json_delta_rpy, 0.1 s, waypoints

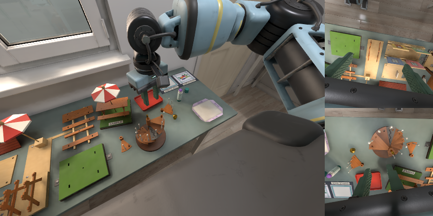R 453 -117 223, 0 0 -100, -30 96 0, 34. L 324 389 291, 0 0 -100, 0 100 0, 110. Base. Head -26 51. Camera 184 -32 519, 56 -27 -78, -43 -90 0

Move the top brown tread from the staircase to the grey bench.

{"right": {"position": {"x": -31.3, "y": 30.6, "z": -0.8}, "rotation": {"roll": 0.2, "pitch": 0.1, "yaw": 14.3}}, "left": {"position": {"x": -0.5, "y": -0.3, "z": 0.6}, "rotation": {"roll": 0.0, "pitch": 0.1, "yaw": 0.0}}, "base": {"forward": 0.1, "left": 0.5, "turn_left": 0.0}, "head": {"pan": 0.4, "tilt": 0.0}}
